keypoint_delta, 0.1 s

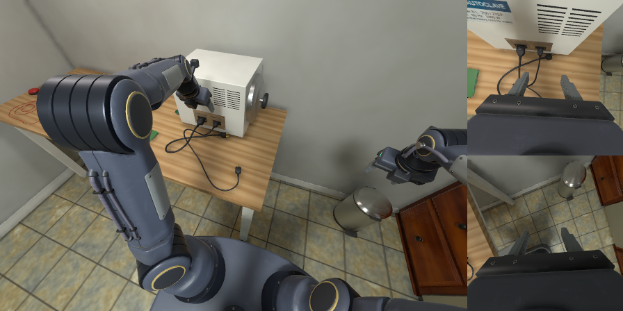R 465 451 285, 22 93 30, 81 0 -59, 66. L -123 411 581, 17 87 47, 94 0 -34, 66. Base. Camera 697, 0 78 63, 100 0 0

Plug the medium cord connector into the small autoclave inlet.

done
